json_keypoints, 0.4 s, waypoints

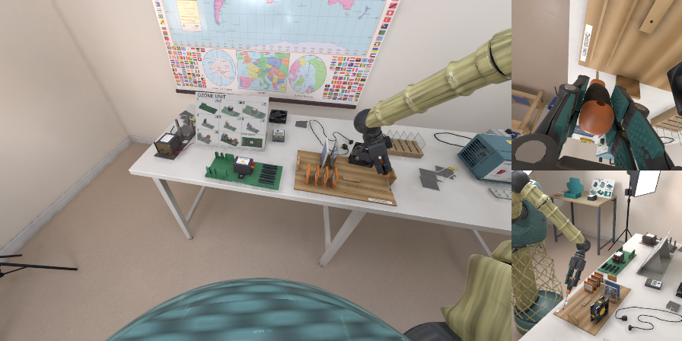R 667 -556 181, -15 -56 -82, 96 -27 0, 31. Camera 131 -5 731, 70 -4 -72, -5 -100 0
{"arm": {"points": [684.9, -489.4, 279.3, 641.8, -549.5, 181.4, 691.4, -563.2, 181.5]}}

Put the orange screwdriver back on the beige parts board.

{"arm": {"points": [684.5, -485.8, 243.8, 645.7, -536.3, 139.3, 692.3, -549.2, 139.4]}}
